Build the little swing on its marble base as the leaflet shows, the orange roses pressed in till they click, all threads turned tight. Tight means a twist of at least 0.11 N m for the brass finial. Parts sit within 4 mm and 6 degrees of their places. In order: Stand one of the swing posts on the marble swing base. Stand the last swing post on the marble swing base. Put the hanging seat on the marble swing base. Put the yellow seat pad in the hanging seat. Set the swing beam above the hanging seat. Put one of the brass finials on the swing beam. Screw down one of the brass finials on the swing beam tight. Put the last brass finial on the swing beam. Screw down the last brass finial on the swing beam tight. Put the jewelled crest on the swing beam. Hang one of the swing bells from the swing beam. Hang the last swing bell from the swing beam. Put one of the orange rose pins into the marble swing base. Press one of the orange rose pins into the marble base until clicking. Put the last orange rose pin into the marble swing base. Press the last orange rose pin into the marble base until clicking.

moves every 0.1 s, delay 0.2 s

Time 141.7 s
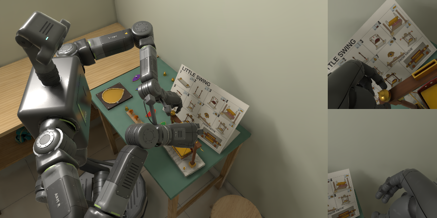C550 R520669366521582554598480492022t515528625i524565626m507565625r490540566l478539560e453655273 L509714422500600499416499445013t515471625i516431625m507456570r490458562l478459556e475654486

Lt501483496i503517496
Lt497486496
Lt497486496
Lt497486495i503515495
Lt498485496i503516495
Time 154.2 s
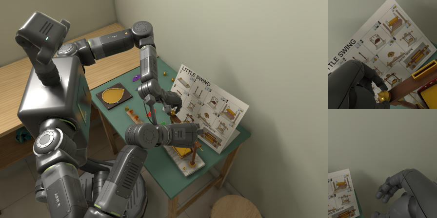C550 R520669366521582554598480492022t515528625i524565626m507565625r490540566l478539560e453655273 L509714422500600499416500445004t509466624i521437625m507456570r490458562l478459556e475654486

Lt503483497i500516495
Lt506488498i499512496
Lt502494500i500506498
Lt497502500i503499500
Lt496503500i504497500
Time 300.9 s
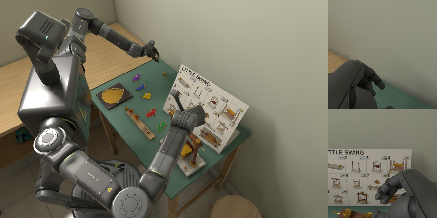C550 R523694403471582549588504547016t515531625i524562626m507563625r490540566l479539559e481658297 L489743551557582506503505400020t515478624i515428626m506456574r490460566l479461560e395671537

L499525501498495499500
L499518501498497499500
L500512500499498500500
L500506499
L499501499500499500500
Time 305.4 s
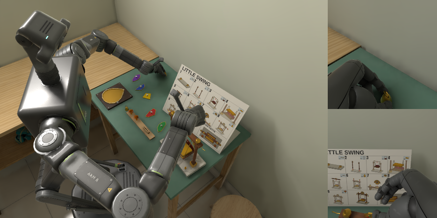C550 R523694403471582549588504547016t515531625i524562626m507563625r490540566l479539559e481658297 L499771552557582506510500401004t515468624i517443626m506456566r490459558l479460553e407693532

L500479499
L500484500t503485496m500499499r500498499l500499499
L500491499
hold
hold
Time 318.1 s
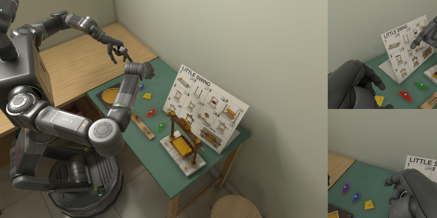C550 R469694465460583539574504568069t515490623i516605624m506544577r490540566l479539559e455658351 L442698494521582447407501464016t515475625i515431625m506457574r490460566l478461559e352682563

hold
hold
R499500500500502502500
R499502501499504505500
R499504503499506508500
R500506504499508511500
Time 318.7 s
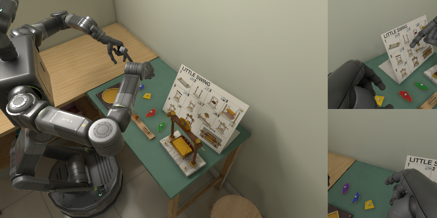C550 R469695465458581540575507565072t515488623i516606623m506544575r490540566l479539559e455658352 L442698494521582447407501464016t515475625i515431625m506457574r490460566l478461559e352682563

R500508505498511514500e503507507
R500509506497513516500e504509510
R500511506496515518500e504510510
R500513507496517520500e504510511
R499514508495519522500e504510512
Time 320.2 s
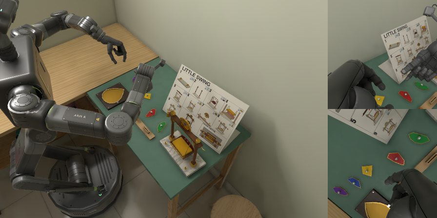C550 R468722478458543580523590463072t515488623i516606623m506544575r490540566l479539559e459677374 L442698494521582447407501464016t515475625i515431625m506457574r490460566l478461559e352682563

R489528500482530523500e496520518
R487529498481530522500e496519518
R485527497480528520500e495518517
R484525495479527520500e494518517
R482523494479526518500e493518516
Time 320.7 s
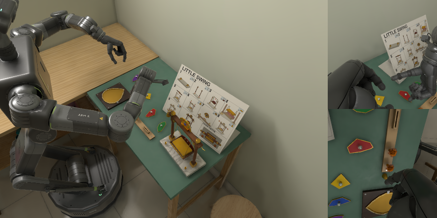C550 R463739478482559579459568439072t515488623i516606623m506544575r490540566l479539559e457687383 L442698494521582447407501464016t515475625i515431625m506457574r490460566l478461559e352682563

R482521494480524516500e493517514
R482518493481521514500e493515513
R482516493481519513500e493514512
R482513494482517511500e493512511
R483512493483515510500e494511510
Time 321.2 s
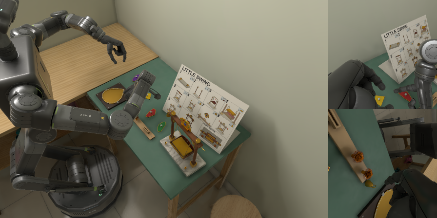C550 R455750475491580560423532445072t515488623i516606623m506544575r490540566l479539559e453696391 L442698494521582447407501464016t515475625i515431625m506457574r490460566l478461559e352682563

R486508494486513508500e494509508
R488507495488511507500e495508507
R490505496490508505500e496506506
R492504496492506504500e497505504
R494501497495504503500e497504503
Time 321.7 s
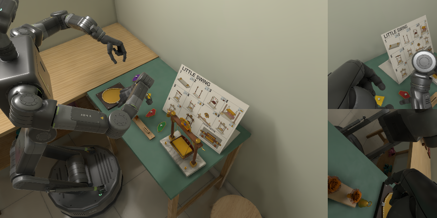C550 R448756471490592538408505461072t515488623i516606623m506544575r490540566l479539559e450701395 L442698495521582447407501464016t515475625i515431625m506457574r490460566l478461559e352682563

R497500498
hold
hold
R499499499500500500500t500506502i500494502
Rt500513502i500486502
Rt500517502i500482502
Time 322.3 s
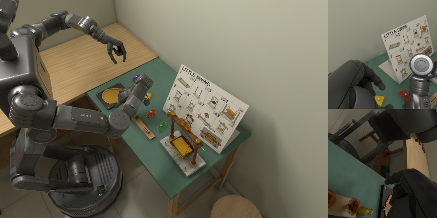C550 R446757470488594532406500466072t515488623i516606623m506544575r490540566l479539559e450702396 L442698495521582447407501464016t515475625i515431625m506457574r490460566l478461559e352682563

Rt500512500
Rt499509500i499489500
Rt499509500i499489500
Rt500512500i500489500
Ri500489500
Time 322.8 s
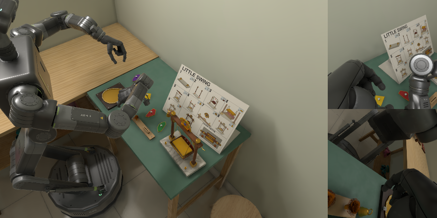C550 R446757470488594532406500466040t515508625i515582626m506544575r490540566l479539559e450702396 L442698495521582447407501464016t515475625i515431625m506457574r490460566l478461559e352682563

Rt500509500i500494500
Rt500498500i500497500
Rt500503499i500493499m500500499r500500499
Ri500498500r500501500
Rt500505500
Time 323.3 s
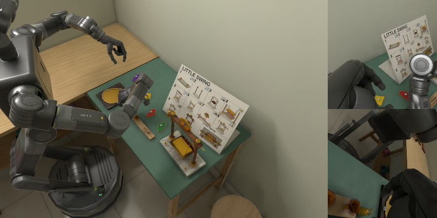C550 R446757470488594532406500466027t515517625i515573626m506544575r490540566l479539559e450702396 L442698495521582447407501464016t515475625i515431625m506457574r490460566l478461559e352682563

Rt500502500i500498500
Rt500507499i501492498m500500499r500500498l500500499
R499505501500499500500t500502500i500501500m500500501r500499500l500499500
R498513504
R497520507500498500500i499505501r500500501l500500501
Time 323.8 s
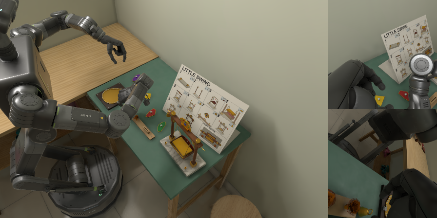C550 R446758471488594532406500465016t515524624i516566625m506543573r490540565l479539559e449702396 L442698494521582447407501464016t515475625i515431625m506457574r490460566l478461559e352682563

R497523509500497500500t500499500
R497522509
R497519507500499499500
R497514504
R498510502
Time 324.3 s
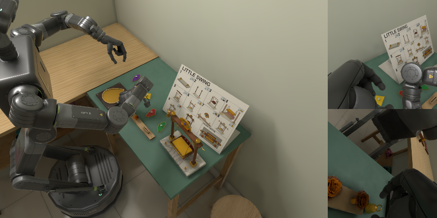C550 R444768475487594531407499462020t515523624i515571626m506543575r490540566l479539560e445705404 L442698495521582447407501464016t515475625i515431625m506457574r490460566l478461559e352682563

R499505501
hold
hold
Rt500501500i500498500
Rt500505500i500494500
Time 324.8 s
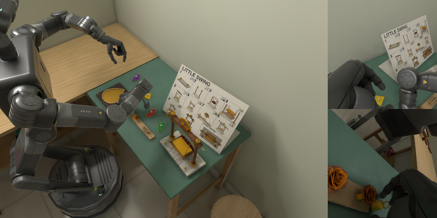C550 R444772476487594531408500462020t515523624i515571626m506543575r490540566l479539560e444706406 L442698494521582447407501464016t515475625i515431625m506457574r490460566l478461559e352682563

hold
Rt500504500i500494500
Rt500504500i500494500
Ri500494500
Rt500504500i501494500
Rt500504500i501493500
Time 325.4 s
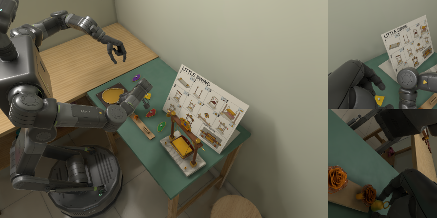C550 R444772476487594531408500462009t515529624i515562626m506543574r490540566l479539560e444706406 L442698495521582447407501464016t515475625i515431625m506457574r490460566l478461559e352682563

Rt500504500i501497500
Rt500504499i501494498m500500499
Rt501509497i502489495m500500497r500500497l500500498
Rt501514496i502485494l501500497
Rt502514496m500500497r500500497
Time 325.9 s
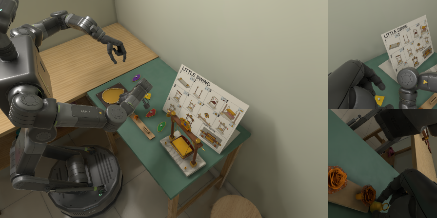C550 R444772476487594531408500462006t515530625i516558626m506543574r490540566l479539560e444706406 L442698495521582447407501464016t515475625i515431625m506457574r490460566l478461559e352682563

Rt502515495m500500497r500500497l501501497
Rm500500497r500500497
Rm500500497l500500498
Rm500500497r500500497l500500498
hold
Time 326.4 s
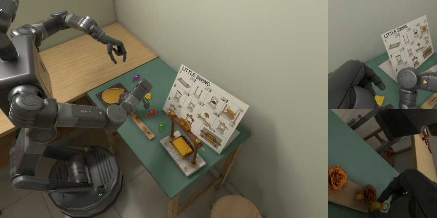C550 R444772476487594531408500462005t515531624i516557625m506544569r490540561l479540555e444706406 L442698495521582447407501464016t515475625i515431625m506457574r490460566l478461559e352682563

Rt501514496m500500497r500501497l500501498
hold
R499499499m500500497l500501498
Rt502514496r499501499
hold
Rm500501498r499501499l500501499
hold
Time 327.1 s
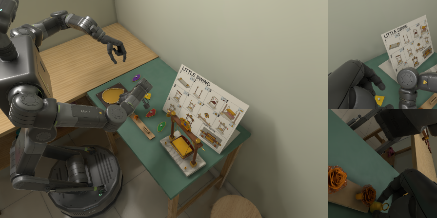C550 R444772476487594531408500462005t515531624i516557625m506544564r490542557l478541551e444706406 L442698495521582447407501464016t515475625i515431625m506457574r490460566l478461559e352682563

R500497499
R500494499
R500489499
R500484498501500501500
R500482498
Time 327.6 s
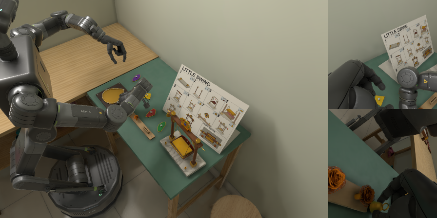C550 R444770476487594531408500462005t515531624i516557625m506545562r490542556l478542551e445705406 L442698495521582447407501464016t515475625i515431625m506457574r490460566l478461559e352682563

R500482499
R499483499
R499487499
R500491499
hold
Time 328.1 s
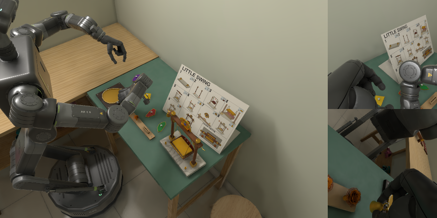C550 R444762476486594532408500462005t515531624i516557625m506545562r490542556l478542551e447703403 L442698495521582447407501464016t515475625i515431625m506457574r490460566l478461559e352682563

hold
hold
R501490497501501500500
R502481495502502500500
R504471494504503501500
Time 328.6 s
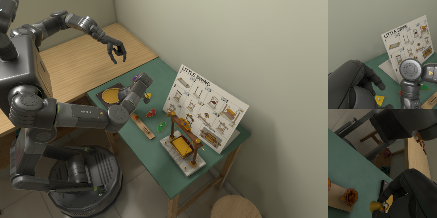C550 R444760476486594532407500462005t515531624i516557625m506545562r490542556l478542551e448702402 L442698495521582447407501464016t515475625i515431625m506457574r490460566l478461559e352682563

R505465492505503502500
R506457491506504502500
R506451490506504503500
R507446489507505503500
R508446488508506503500
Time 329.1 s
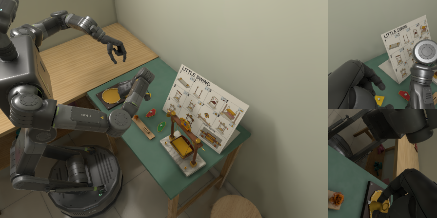C550 R447740473486590541405500469005t515531624i516557625m506545562r490542556l478542551e453697392 L442698494521582447407501464016t515475625i515431625m506457574r490460566l478461559e352682563

R511447485509507503500
R513451482511509504500
R515456479513511504500
R516464478514512504500
R516471478514513504500
